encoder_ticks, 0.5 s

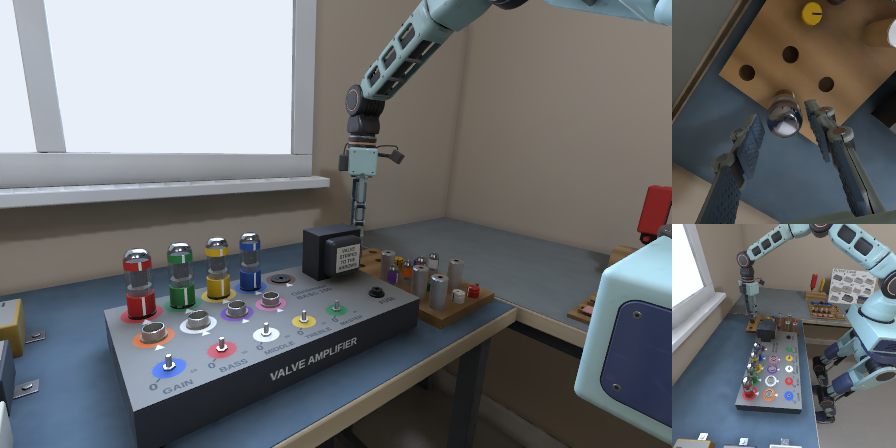R joints 21 60 13 64 -13 58 -63, 650 -151 97, 0 1 -100, -82 57 1, 49. Torso joints 388. Base. Camera 51 382 297, 76 -60 -24, -61 -79 5
2284,2729,2198,2772,1902,2709,1335,49,388,0,0,2048

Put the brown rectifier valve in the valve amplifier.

2284,2748,2196,2774,1900,2687,1336,24,388,0,0,2048
